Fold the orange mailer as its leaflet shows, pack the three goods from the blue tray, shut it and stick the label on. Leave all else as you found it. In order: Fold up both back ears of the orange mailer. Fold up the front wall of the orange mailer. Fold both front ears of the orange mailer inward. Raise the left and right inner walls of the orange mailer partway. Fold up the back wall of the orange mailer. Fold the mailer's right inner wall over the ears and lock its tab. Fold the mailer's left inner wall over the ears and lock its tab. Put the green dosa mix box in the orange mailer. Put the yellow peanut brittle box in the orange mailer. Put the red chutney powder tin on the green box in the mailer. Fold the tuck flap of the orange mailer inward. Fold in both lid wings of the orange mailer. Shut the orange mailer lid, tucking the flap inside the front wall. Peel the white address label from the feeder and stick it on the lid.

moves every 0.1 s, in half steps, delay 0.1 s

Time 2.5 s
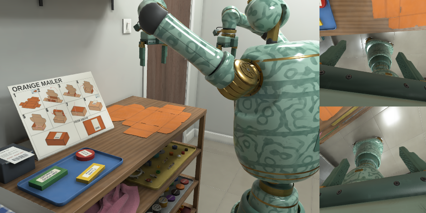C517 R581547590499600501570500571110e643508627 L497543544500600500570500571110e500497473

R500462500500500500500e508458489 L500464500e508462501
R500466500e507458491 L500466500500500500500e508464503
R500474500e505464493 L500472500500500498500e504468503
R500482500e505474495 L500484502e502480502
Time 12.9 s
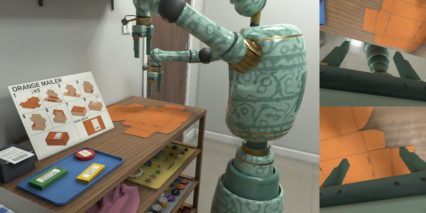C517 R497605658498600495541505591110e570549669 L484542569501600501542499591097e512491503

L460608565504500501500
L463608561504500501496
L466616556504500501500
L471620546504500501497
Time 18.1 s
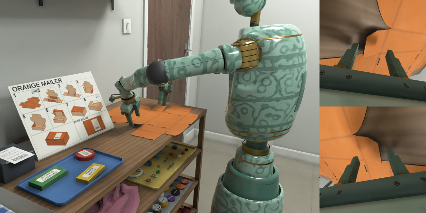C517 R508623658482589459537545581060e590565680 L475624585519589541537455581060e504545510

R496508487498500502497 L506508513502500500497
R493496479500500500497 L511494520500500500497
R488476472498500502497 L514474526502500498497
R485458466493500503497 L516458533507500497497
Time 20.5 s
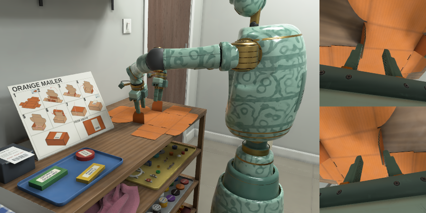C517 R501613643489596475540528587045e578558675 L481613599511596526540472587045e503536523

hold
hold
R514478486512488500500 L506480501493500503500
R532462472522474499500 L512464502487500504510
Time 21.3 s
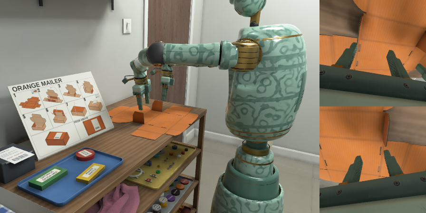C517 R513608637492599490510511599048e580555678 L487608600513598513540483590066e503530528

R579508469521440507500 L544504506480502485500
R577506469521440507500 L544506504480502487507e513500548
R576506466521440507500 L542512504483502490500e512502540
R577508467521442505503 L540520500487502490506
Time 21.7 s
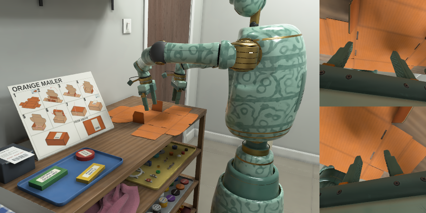C517 R528609631487599502468494595048e586556682 L495610601523597498540492591084e506531538

R576508466523442505500 L539528493489502492500
R572510466523442507500 L536532491491502495505
R561524458526444514496 L535534493493500495500
R549540450528448518494 L537534493493500495506
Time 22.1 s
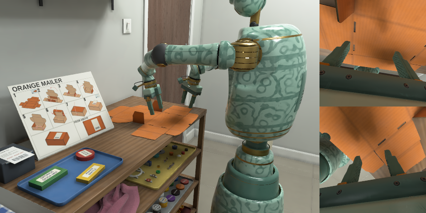C517 R543612624478597511434476571051e589558683 L503616600528596491541497591095e507533542

R542548443529448520500 L537534493493502495500
R538542447527454520500 L533532493495502495500
R525526465518470513500 L521520495496500497500
hold
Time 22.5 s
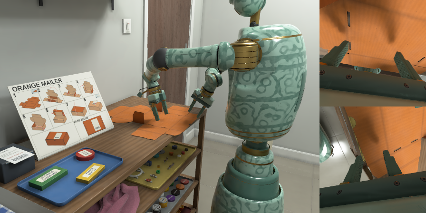C517 R552621613459589519420454539045e587568676 L510623599531594486541500591101e509538544

hold
hold
R502500500
hold
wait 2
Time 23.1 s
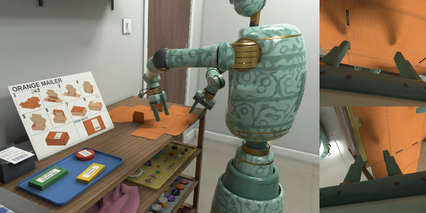C517 R552621613458588520419453536045e587570674 L510623599531594486541500591101e509538545

R500514502 L500512498
R497530506 L501524496
R495536505 L501532496
R491532507 L501532496
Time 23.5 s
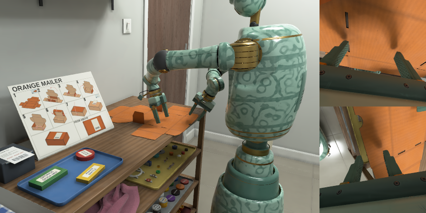C517 R552625614458588520419453536045e588571674 L510626599531594486541500591101e509540545

R485522508 L500522498
R480508509 L502512500
R481492507 L502514498
R487480506 L502516498
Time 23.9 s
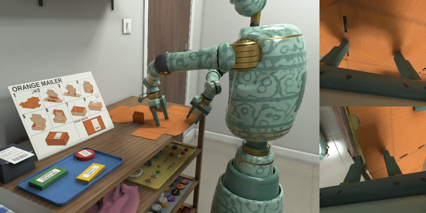C517 R548629615458588520419453536045e589571674 L510629598531594486541501591100e510543545

R493474503 L502518498
R493468505500500502500
R481458507501500504500
R468450514503500507500
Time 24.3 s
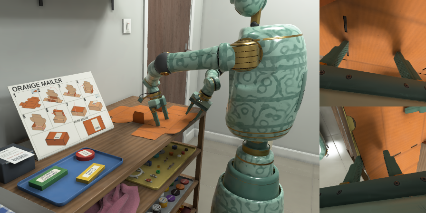C517 R547623616457588519419453536046e588569676 L510629598530594486541501591100e510543546

R455448518503500507500
R446458523
R442470526
R438482527
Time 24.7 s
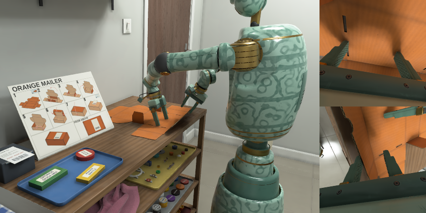C517 R540614619456587520420451536046e585563678 L510629599530594486540501591100e510543546

R437494529500500500500
R439508530498500498500
R441522528497502493500
R448530527497502492500
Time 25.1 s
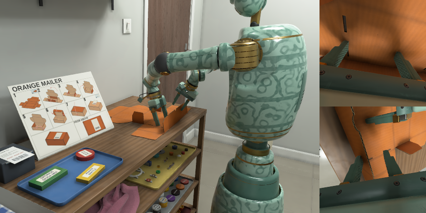C517 R528614624457588519419453536045e584560679 L510629599530594486540501591100e510543546

R467522518499500496500
R489506507498500498500
R510486497497500493500
R526474490494500485500
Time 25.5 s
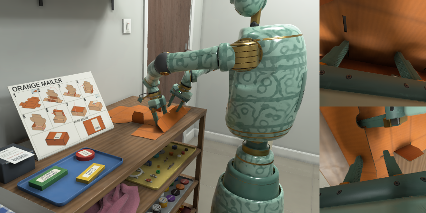C517 R523617626462591517417458537045e583560678 L510629599530594486540501591100e510543546

R539472483494500483500
R546480478494502485500
R548486477495502489500
R548490477495500489500
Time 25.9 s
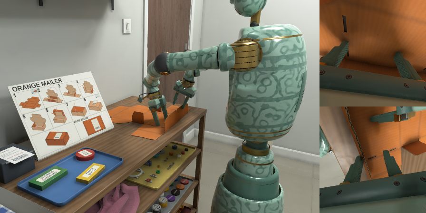C517 R532612623472595513413469539045e582556679 L510629599530594486540501591100e510543546

R532494486
hold
hold
hold
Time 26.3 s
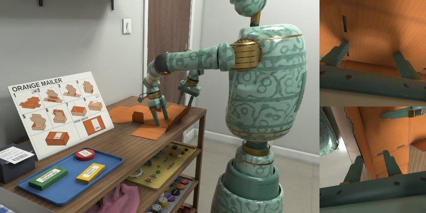C517 R537611620475596512412472539045e582555680 L510629599530594486540501591100e510543546

hold
hold
R496500499
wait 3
R500492500 L503482490500514500496
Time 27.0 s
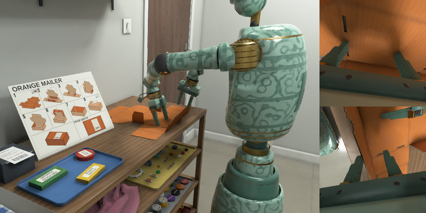C517 R537611620475596512412472539045e582555680 L510629599530594486540501591100e510543545

R502484498 L503444480499526504487e486448484
R505476497 L505402468501542510500e479412475
R507476497 L512390457498556516491
R508480501502502500500 L515414450497564518500
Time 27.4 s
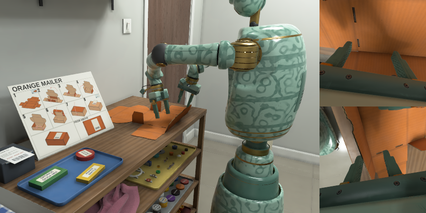C517 R537608620475596512412472539045e581553680 L510616594522596480559503581078e507533542

R511484510504502499500 L518450448495566518490
R519490523510502497500 L520482446495570518500
R525496534516504498497 L521498449495570518491
R529502536518504499500 L521504449495568518500
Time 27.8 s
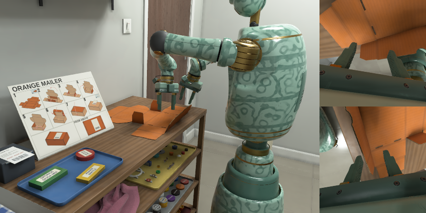C517 R540605623476596517413471539045e581549681 L514607584498596473589514544059e505520536

R529506534518504499500 L521506450497566520490
R530510533516504498500 L521506452497566520500
R530510531516504498500 L523506453497568520491
R530512529516504498500 L523506455495568518500
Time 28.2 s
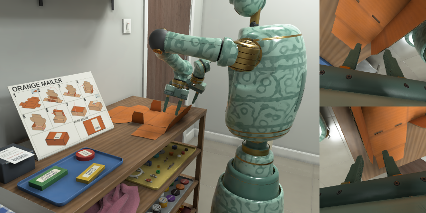C517 R546606631477593529414467538042e582546683 L519608574472594479596528498040e505518532

R527510526514504498497 L522504459496562516500
R518506519510502497497 L516502474499540510500
R507502507 L508500489
hold
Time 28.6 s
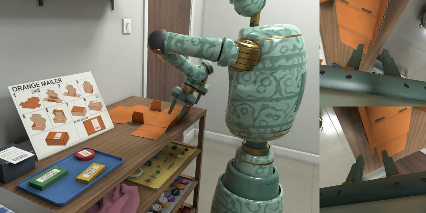C517 R550608635478590538414464536039e582545683 L522609567458590491586536463040e504519529

hold
R500500500 L500500500
hold
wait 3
R504500499 L500502500
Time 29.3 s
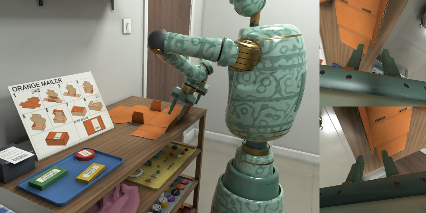C517 R550608635479590538414464536039e582545683 L522609567458590490586536464040e504519529

hold
hold
hold
R497512508502500502500 L496514497499500504500
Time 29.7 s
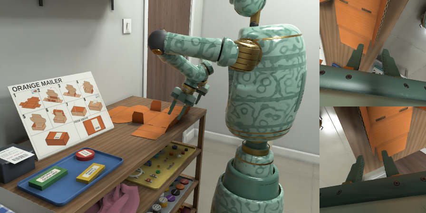C517 R551608635479590538414464536039e582545683 L522609567458590490586536464040e504519529

R494526513501500504497 L490528497501500506497
R491538519501500504500 L484538496e495538491
R489542519 L478538497
R490542517 L479542495
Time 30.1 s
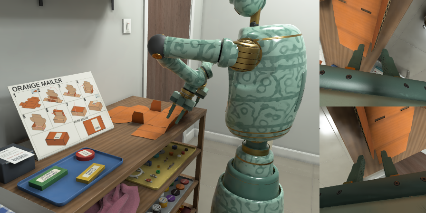C517 R549614638477589539415462536036e584548684 L520615566456589490585538464037e504524529

R492538517500498500497 L480540495502500500497e497544477
R494524511 L488524496e497534477
R499508504500500502497 L496508497500500500497
hold
